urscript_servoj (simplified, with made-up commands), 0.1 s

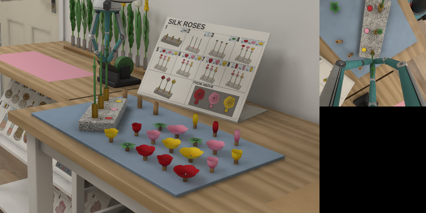R joints 92 17 -85 71 -92 94 120, 593 24 174, 0 0 -100, -41 91 0, 2, tips 0 -8 199, 6 3 199, -6 3 199. Torso joints 349. Base. Camera -320 -1257 515, 64 71 -30, 76 -65 5
servoj([1.6107, 0.2906, -1.4902, 1.2367, -1.5990, 1.6477, 2.0969])
rq_move(252)
set_thumb([0.000, -0.008, 0.199])
set_index([0.006, 0.003, 0.199])
set_middle([-0.006, 0.003, 0.199])
set_torso([0.349])
set_base([0.000, 0.000, 0.0000])

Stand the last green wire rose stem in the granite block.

servoj([1.5924, 0.2923, -1.4985, 1.2380, -1.6109, 1.6279, 2.0963])
rq_move(254)
set_thumb([0.000, -0.002, 0.197])
set_index([-0.002, -0.001, 0.196])
set_middle([0.001, -0.001, 0.196])
